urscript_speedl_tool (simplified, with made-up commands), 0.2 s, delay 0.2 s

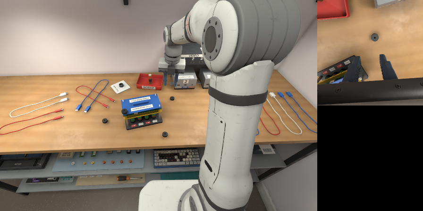R 57 450 553, 0 100 0, 99 0 -12, 37. Base. Camera 582, 0 74 67, 100 0 0

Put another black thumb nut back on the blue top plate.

speedl(in_tool([0.002, 0.008, 0.168, 0.03, -0.02, -0.76]), a=5)
rq_move(169)
set_base([0.000, 0.000, 0.00])
